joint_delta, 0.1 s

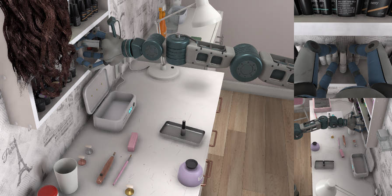R joints -27 -29 71 20 10 10 135, 710 698 1120, 69 70 -19, 41 -59 -69, 46, tips 0 -32 157, 32 0 157, 0 33 157, -33 0 157. Torso joints 575. Camera -322 1008 1612, 74 -40 -54, -48 -88 1

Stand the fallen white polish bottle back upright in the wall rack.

R507491498502502499500501t500500500i500500500m500501500r500500500
